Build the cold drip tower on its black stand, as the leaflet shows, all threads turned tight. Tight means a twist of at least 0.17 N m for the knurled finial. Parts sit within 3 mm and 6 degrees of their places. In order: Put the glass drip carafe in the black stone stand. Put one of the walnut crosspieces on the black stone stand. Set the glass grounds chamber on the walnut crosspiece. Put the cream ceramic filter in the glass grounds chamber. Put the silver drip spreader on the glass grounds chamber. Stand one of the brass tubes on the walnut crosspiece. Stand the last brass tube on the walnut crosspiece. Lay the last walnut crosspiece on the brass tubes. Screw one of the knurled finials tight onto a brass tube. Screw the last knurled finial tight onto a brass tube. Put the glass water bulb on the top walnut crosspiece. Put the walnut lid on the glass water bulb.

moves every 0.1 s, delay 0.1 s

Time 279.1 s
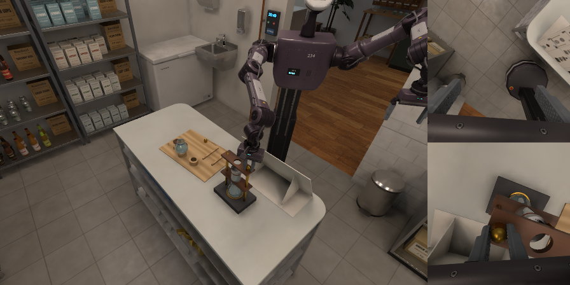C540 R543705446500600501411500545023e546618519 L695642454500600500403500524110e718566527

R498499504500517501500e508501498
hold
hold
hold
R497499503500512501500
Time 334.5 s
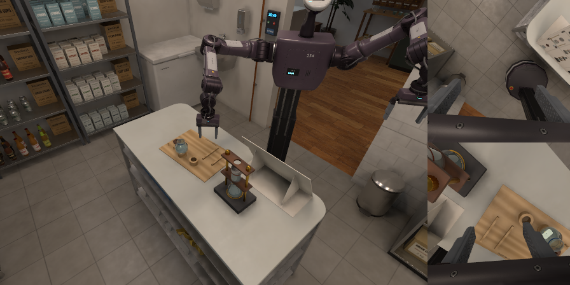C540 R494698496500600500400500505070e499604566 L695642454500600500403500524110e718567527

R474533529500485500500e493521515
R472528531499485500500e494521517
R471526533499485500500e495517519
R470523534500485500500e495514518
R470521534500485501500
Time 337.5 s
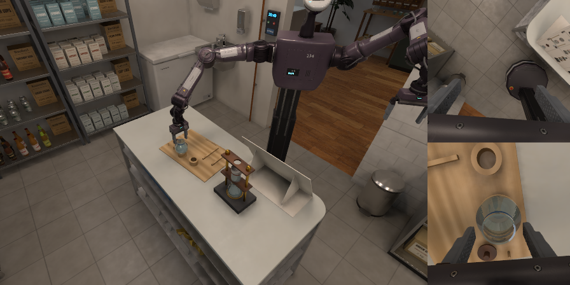C540 R451741542500600500423500436070e494625585 L695642454500600500403500524110e718567527

R501508501
hold
hold
R502498501500499500471
hold
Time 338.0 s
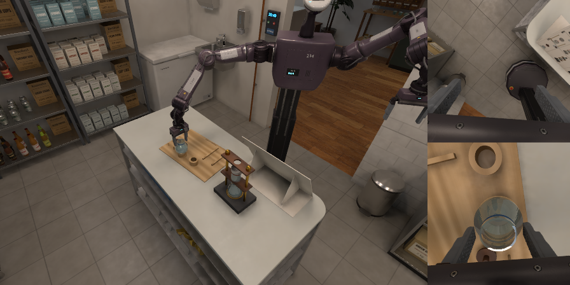C540 R451745542500600500423500436070e495627583 L695642454500600500403500524110e718567527

R501499501500500500500
hold
hold
hold
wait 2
R502492500
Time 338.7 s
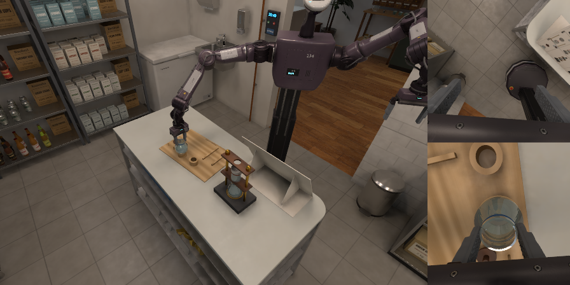C540 R451745542500600500423500436051e495627583 L695642454500600500403500524110e718567527

R502484500
R501474501
R502467500
R506467497
R512472492
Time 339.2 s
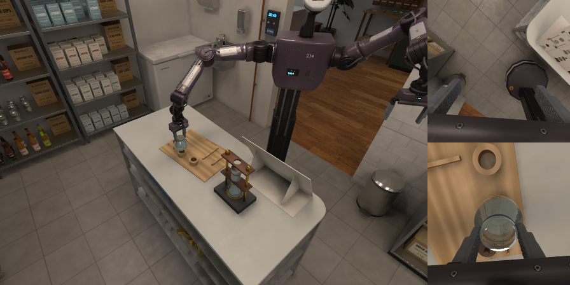C540 R451735542500600500423500436051e494623589 L695642454500600500403500524110e718567527

R519479484
R526484477
R534487472
R539489468
R541488467e500495482
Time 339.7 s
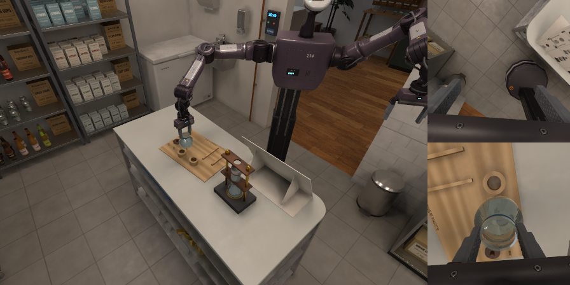C540 R463724532500600500423500436051e494621591 L695642454500600500403500524110e718567527

R541485469e500494480
R539480471e501494482
R538475474
R536469475
R534465477
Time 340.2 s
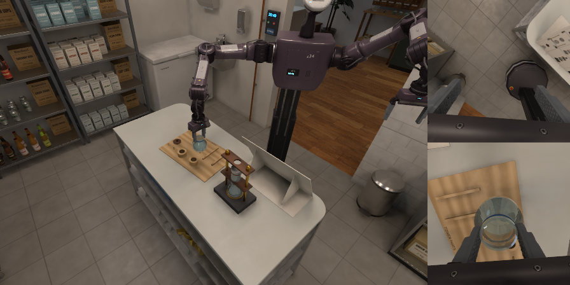C540 R485715515500600500423500436051e494618583 L695642454500600500403500524110e718567527

R531462480e503486483
R530460482e505477481
R529458482e507472480
R527457482e510469478
R526457481e512469477
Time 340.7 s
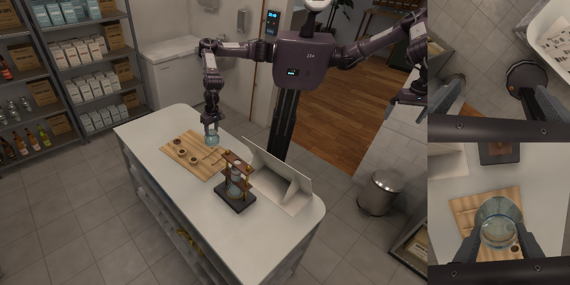C540 R502694503500600500423500436051e496608574 L695642454500600500403500524110e718567527

R526458480e515468477
R526460477e520465474
R525463474e525465471
R525468469e529471467
R525475464e531481462
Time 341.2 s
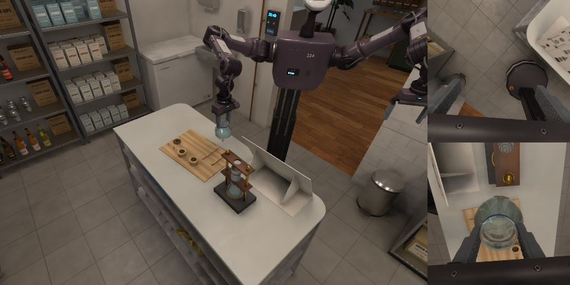C540 R516672490500600501423501436051e506590562 L695642454500600500403500524110e718567527

R524484459e533491457
R523494457e536499455
R519506460
R515515467
R509521479
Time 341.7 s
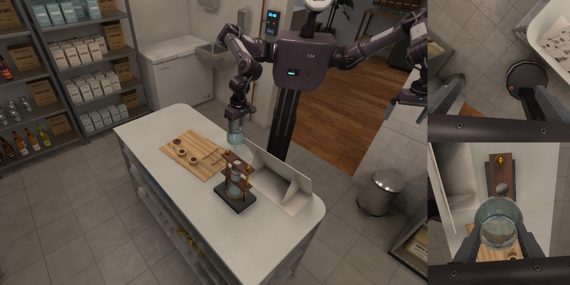C540 R529666467500600501423501436051e524585541 L695643454500600500403500524110e718567527

R504524489
R500519497
R499512502
R499506503
hold
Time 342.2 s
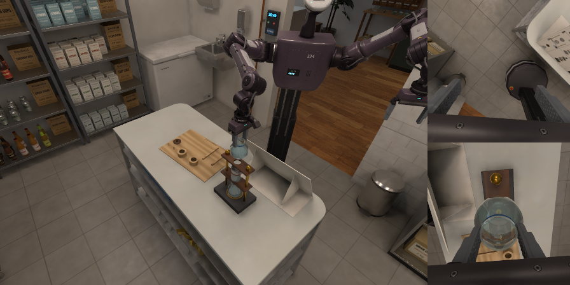C540 R532676460500600500423500436051e528592534 L695642454500600500403500524110e718567527

hold
hold
R500499502
hold
R499500504
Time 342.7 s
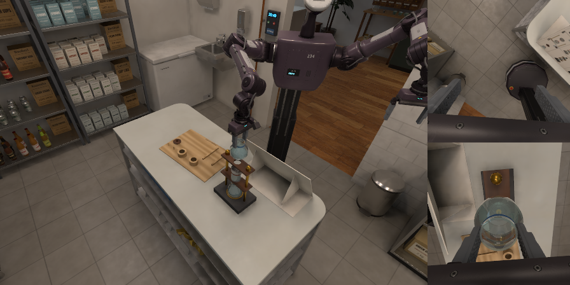C540 R532677460500600500423500436051e528592534 L695642454500600500403500524110e718567527

hold
hold
hold
R499503502
R499507502
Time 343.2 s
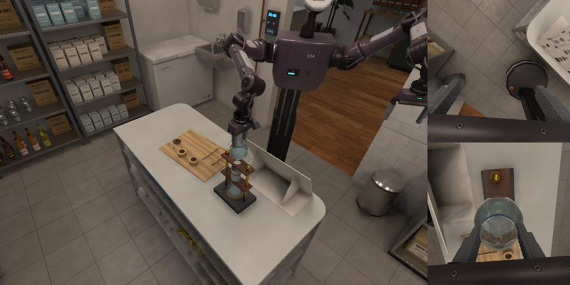C540 R532678460500600500423500436051e527592534 L695642454500600500403500524110e718567527

R500511502
R500513502
R499513503
R500511503
R500508502
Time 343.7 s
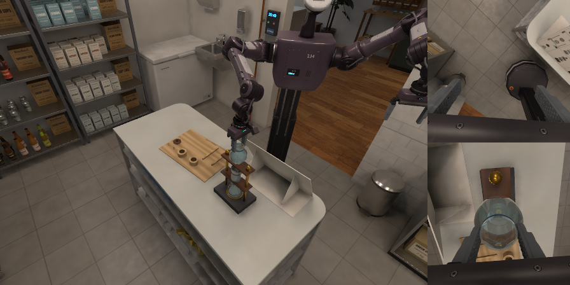C540 R531684460500600501423500436051e526596534 L695642454500600500403500524110e718567527

R500506502500500500514
R500503502
hold
hold
hold
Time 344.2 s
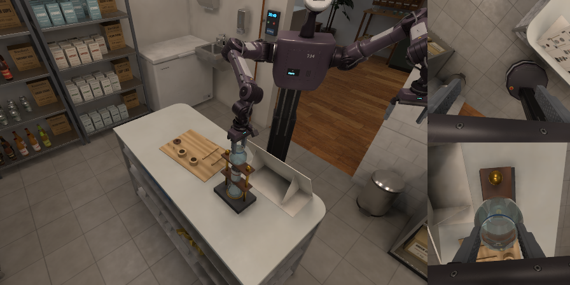C540 R531687460500600500423500436052e526597533 L695642454500600500403500524110e718567527

hold
hold
hold
R500493502
R499485503
R498477504
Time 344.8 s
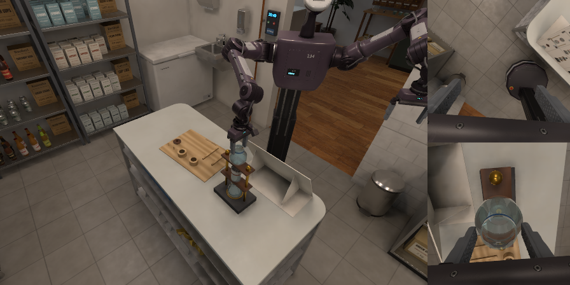C540 R531685460500600501423501436065e526597533 L695642454500600500403500524110e718567527

R496471506500500500470e505485503
R491471513
R485475520
R477483529
R471491536
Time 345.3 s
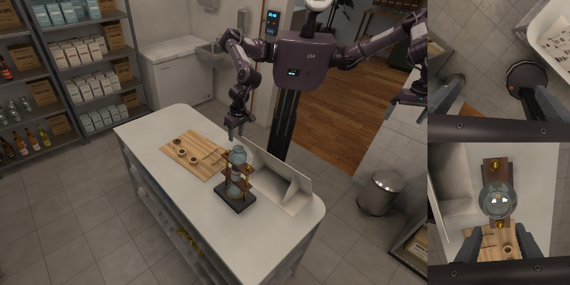C540 R526671466500600500423500436041e523589539 L696642454500600500403500524110e718567527

R467501539
R467509539e476503530
R469518537e479507528
R472526534
R474532532
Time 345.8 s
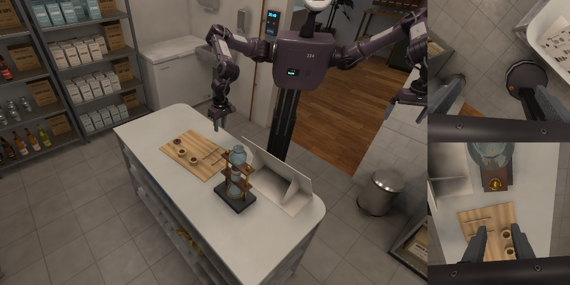C540 R509676487500600500423501436035e508589558 L695642454500600500403500524110e718567527

R476534529
R477537528e485525518
R477537528e485531519
R477537528e488529519
R477537528e491526518
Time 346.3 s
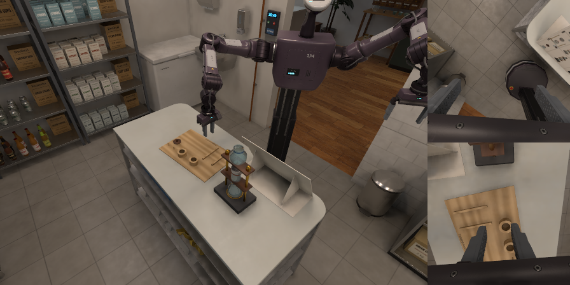C540 R495697502501600501423501436035e498602571 L695642454500600500403500524110e718567527

R478536528e493522518
R477535529e494522519
R476533531e496521517
R476531533e497516517
R474528534e497513517
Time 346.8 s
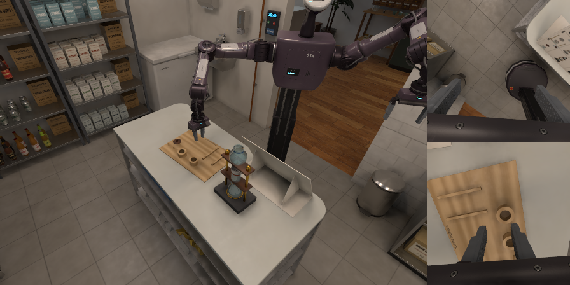C540 R483715516501600501423501436035e494615583 L695642454500600500403500524110e718567527

R474525536e500509516
R473522538
R473519538
R473518540
R472516540
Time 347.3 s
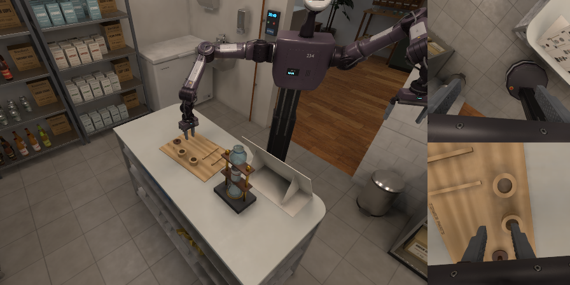C540 R465730538501600501423501436035e494620593 L695642454500600500403500524110e718567527

R472515540
R473515540
R473517541
R474519540
R476523537e501513491
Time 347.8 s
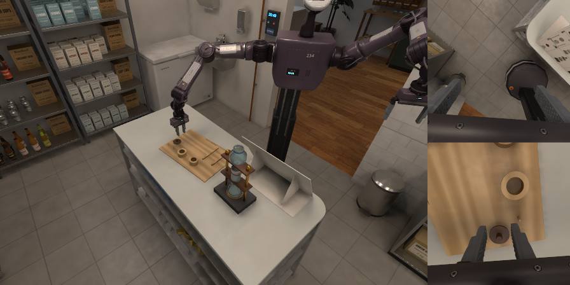C540 R449740561501600500423501436035e494623598 L695642454500600500403500524110e718567527

R478527533
R484532526
R490532515
R497525508
R501516503
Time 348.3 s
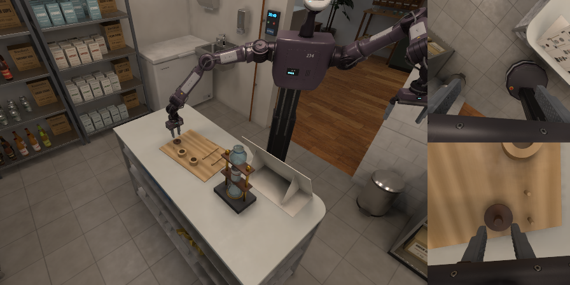C540 R439757574501600501423501436035e495634590 L695642454500600500403500524110e718567526

R501507501
hold
hold
hold
hold
hold
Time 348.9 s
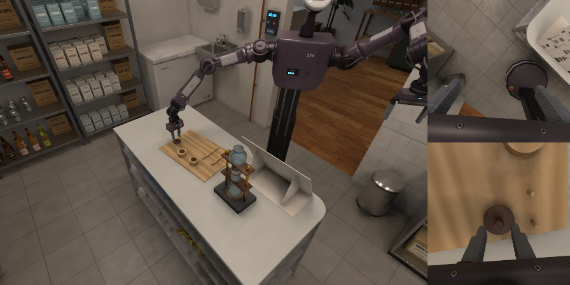C540 R439760574500600500423501436035e496638588 L695642454500600500403500524110e718567527

R502498500
R503498499
hold
hold
hold
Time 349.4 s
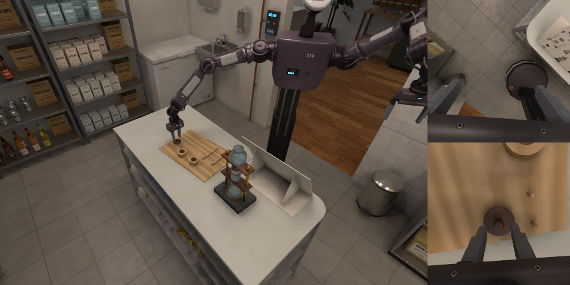C540 R440760574500600501423501436035e496637588 L695642454500600500403500524110e718567526

R501502501
R501507501
R501511501
R501513501499501500500
R501511500
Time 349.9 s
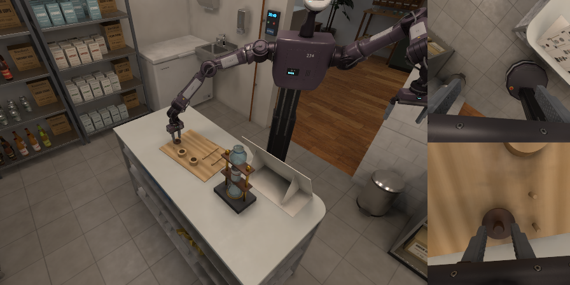C540 R439764574500600500423501436035e497641586 L695642454500600500403500524110e718567526

R501508501
hold
R501500501
hold
R502499501500500501473
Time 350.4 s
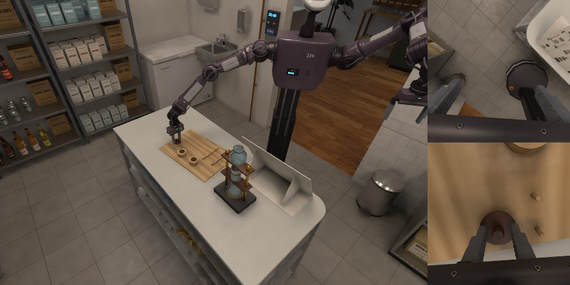C540 R439767574500600500423500437035e499647585 L695642454500600500403500524110e718567526

hold
hold
hold
hold
hold
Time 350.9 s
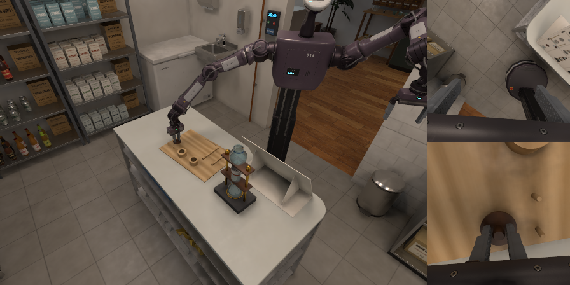C540 R439767574500600500423500437017e499646585 L695642454500600500403500524110e718567526

hold
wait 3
R501492500
R501483500
R503472498
R508464493
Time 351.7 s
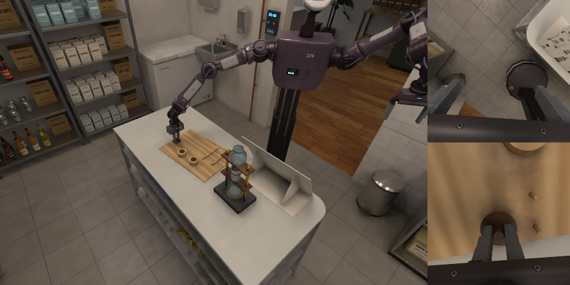C540 R439764574499600500423499437016e498642587 L695642454500600500403500524110e718567526

R515461485
R521462477
R526466471
R529470466
R530474463
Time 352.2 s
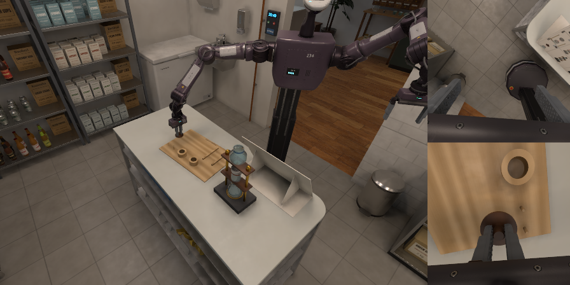C540 R448745564499600499423499437016e494625598 L695642455500600500403500524110e718567526

R531476462
R532477462
R532478462
R532478462
R532477463
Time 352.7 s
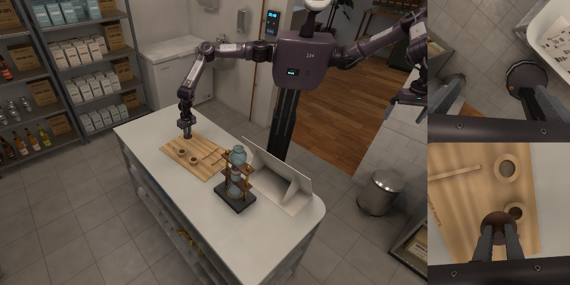C540 R465732543499600500423499437016e494622599 L695642454500600500403500524110e718567526

R532476464
R531475463
R530473465
R529470466e500494474 Le498501497
R527467468
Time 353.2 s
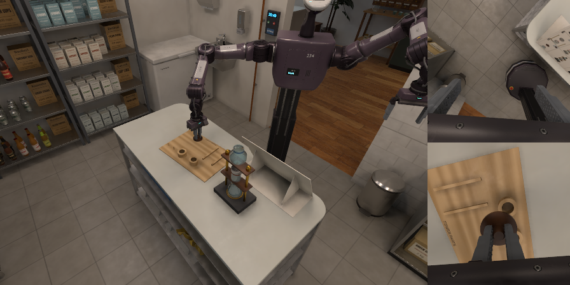C540 R482718522500600500423500437016e494622590 L695642454500600500403500524110e718567527

R525464469
R525462472e503486473 Le497500497
R523460474e505477473
R521457475e507472473
R521457475e510470471
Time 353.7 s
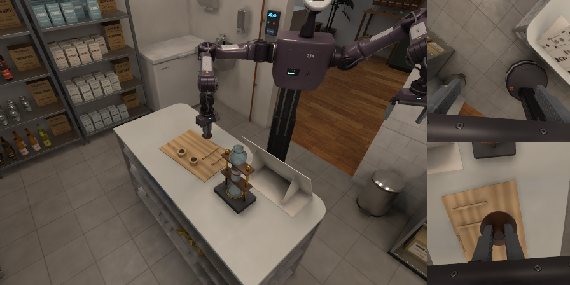C540 R494700506500600500423500437016e495614577 L695642454500600500403500524110e718567527

R521457476e513468471
R521457475e517465471
R522459474e521465470
R524463472500499500500e525468467
R527470468e530470465
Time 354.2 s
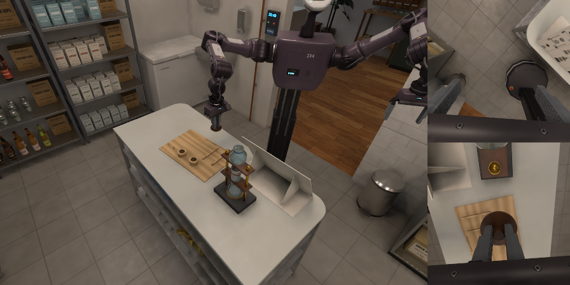C540 R507674490500600500422500437016e503596563 L695642454500600500403500524110e718567527

R530476464e536473462
R532485462e537484460
R532495462e535497460
R529508466
R523517473
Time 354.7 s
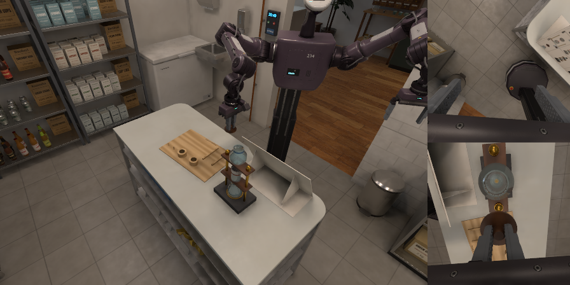C540 R524664470499600500423500436016e521584544 L695642454500600500403500524110e718567527

R515524483
R508526491
R503521497
R500513501
R500506503
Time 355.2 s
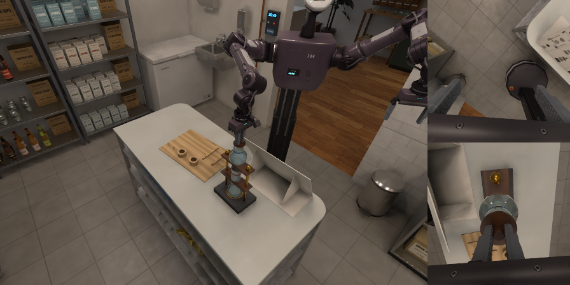C540 R532676460499600500423500436016e528592534 L695642454500600500403500524110e719567527

R499502503
hold
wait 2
R500500502
hold
hold
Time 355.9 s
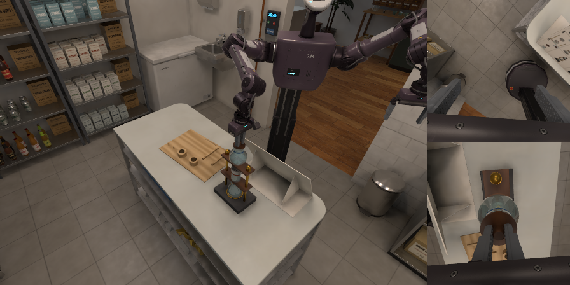C540 R532678460500600500423500436016e527593534 L695642454500600500403500524110e718567527

R499499503
R499500503
R499500503
hold
hold
R500503502
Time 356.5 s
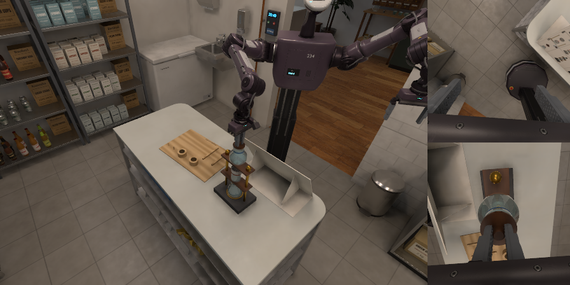C540 R531678460500600500423500436016e527593534 L695642454500600500403500524110e718567527

R500507502
R500509502
R500508502
R499504502
hold
